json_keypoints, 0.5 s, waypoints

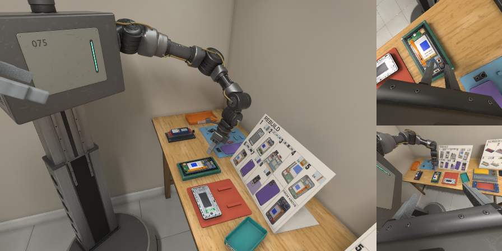R 369 -168 590, 10 81 -57, 99 -14 -3, 110. L 364 455 88, -29 -30 -91, -23 94 -24, 26. Base. Camera 805 -266 719, -54 67 -51, 77 64 2
{"right": {"points": [356.3, -265.2, 658.9, 304.2, -158.3, 592.0, 432.8, -177.1, 588.2]}, "left": {"points": [399.5, 491.5, 196.6, 358.9, 477.0, 82.3, 369.5, 433.6, 93.3]}, "base": [0.0, 0.0, 0.000]}

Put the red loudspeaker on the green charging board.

{"right": {"points": [356.2, -265.2, 659.0, 304.1, -158.3, 592.0, 432.7, -177.1, 588.2]}, "left": {"points": [391.9, 534.6, 200.9, 377.3, 544.9, 80.0, 361.1, 502.4, 87.2]}}
